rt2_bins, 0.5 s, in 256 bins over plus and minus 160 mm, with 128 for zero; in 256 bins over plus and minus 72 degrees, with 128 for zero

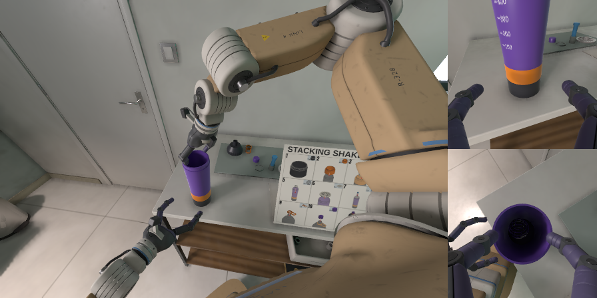R 445 -167 256, 41 11 -91, 26 -97 0, 62, tips 0 -40 146, 0 39 147. L 399 -78 86, 53 -82 -24, -84 -54 0, 103, tips 0 60 147, 0 -60 147. Base. Head -33 39. Camera 92 -47 575, 65 -42 -63, -54 -84 0

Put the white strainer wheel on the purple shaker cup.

0 127 91 147 132 131 119 159 128 134 128 128 121 128 128 128 128 128 128 128 46 128 128 128 128 128 128 128 128 128 128 128
